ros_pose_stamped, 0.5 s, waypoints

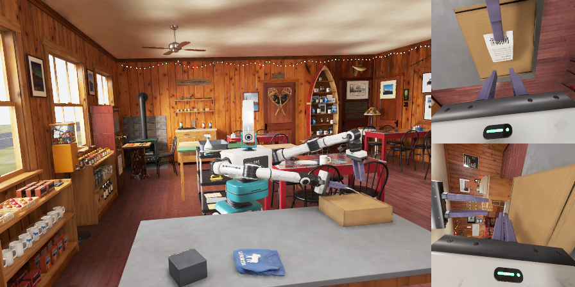R 584 297 180, 35 90 -26, -9 -25 -96, 0. L 621 383 227, 7 18 -98, -93 37 0, 36. Base. Camera 1606 -1118 672, -86 48 -13, 49 87 -4
right_pose: {position: {x: 0.5841, y: 0.2968, z: 0.1797}, orientation: {x: -0.781, y: 0.147, z: -0.114, w: 0.596}}
right_gripper: {position: 0.0002}
left_pose: {position: {x: 0.6214, y: 0.3834, z: 0.2267}, orientation: {x: -0.559, y: 0.824, z: 0.053, w: 0.080}}
left_gripper: {position: 0.0360}
base: {forward: 0.0000, left: 0.0000, turn_left: 0.000}

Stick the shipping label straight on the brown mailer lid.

right_pose: {position: {x: 0.5843, y: 0.2965, z: 0.1796}, orientation: {x: -0.782, y: 0.151, z: -0.116, w: 0.594}}
right_gripper: {position: 0.0000}
left_pose: {position: {x: 0.6219, y: 0.3836, z: 0.2259}, orientation: {x: -0.559, y: 0.824, z: 0.054, w: 0.080}}
